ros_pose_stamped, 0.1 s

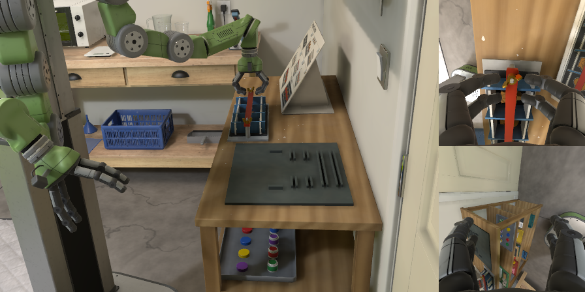R 335 -312 129, 56 22 -80, -73 -32 -60, 126, tips 18 -74 147, 18 74 147, -18 74 147, -18 -74 147. L 346 621 62, 0 0 -100, 95 32 0, 36, tips 18 27 131, 18 -25 130, -18 -24 130, -18 24 130. Base. Camera 937 -977 640, -38 82 -42, 92 39 -6
right_pose: {position: {x: 0.3348, y: -0.3119, z: 0.1289}, orientation: {x: -0.792, y: 0.522, z: -0.184, w: 0.258}}
right_gripper: {position: 0.1261}
right_thumb: {thumb_x: 0.0184, thumb_y: -0.0738, thumb_z: 0.1467}
right_index: {index_x: 0.0184, index_y: 0.0737, index_z: 0.1467}
right_middle: {middle_x: -0.0184, middle_y: 0.0737, middle_z: 0.1467}
right_ring: {ring_x: -0.0184, ring_y: -0.0736, ring_z: 0.1467}
left_pose: {position: {x: 0.3458, y: 0.6210, z: 0.0616}, orientation: {x: 0.582, y: 0.813, z: -0.001, w: 0.001}}
left_gripper: {position: 0.0361}
left_thumb: {thumb_x: 0.0184, thumb_y: 0.0266, thumb_z: 0.1315}
left_index: {index_x: 0.0184, index_y: -0.0255, index_z: 0.1304}
left_middle: {middle_x: -0.0184, middle_y: -0.0241, middle_z: 0.1301}
left_ring: {ring_x: -0.0184, ring_y: 0.0237, ring_z: 0.1302}
base: {forward: 0.0000, left: 0.0000, turn_left: 0.000}

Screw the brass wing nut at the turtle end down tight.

right_pose: {position: {x: 0.3347, y: -0.3118, z: 0.1289}, orientation: {x: -0.792, y: 0.522, z: -0.183, w: 0.258}}
right_index: {index_x: 0.0184, index_y: 0.0736, index_z: 0.1467}
left_pose: {position: {x: 0.3522, y: 0.6260, z: 0.0614}, orientation: {x: 0.367, y: 0.930, z: 0.000, w: 0.001}}
left_gripper: {position: 0.0371}
left_thumb: {thumb_x: 0.0184, thumb_y: 0.0264, thumb_z: 0.1316}
left_index: {index_x: 0.0184, index_y: -0.0269, index_z: 0.1303}
left_middle: {middle_x: -0.0184, middle_y: -0.0260, middle_z: 0.1300}
left_ring: {ring_x: -0.0184, ring_y: 0.0255, ring_z: 0.1302}
base: {forward: 0.0001, left: 0.0000, turn_left: 0.000}
